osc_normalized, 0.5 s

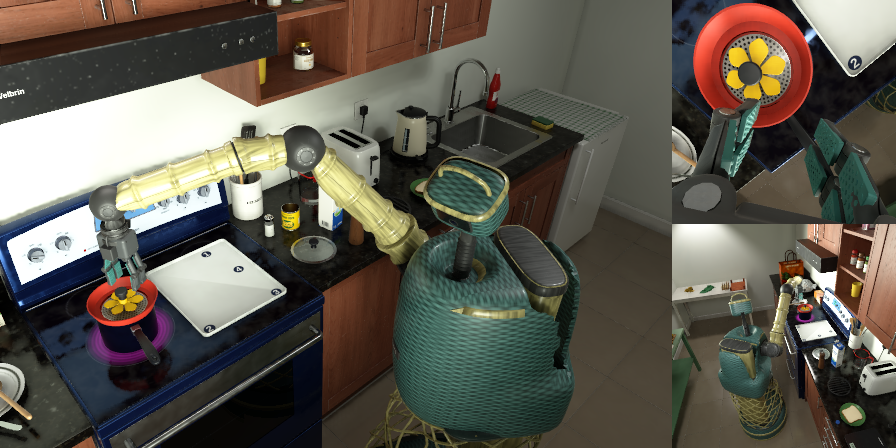R 890 -195 261, 0 0 -100, -89 46 0, 60. Base. Camera 581 1020 1224, -16 -81 -57, -98 18 2

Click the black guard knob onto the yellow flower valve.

[-0.049, 0.075, 0.062, 0.000, 0.000, 0.000, -0.06, 0.000, 0.000, 0.000]
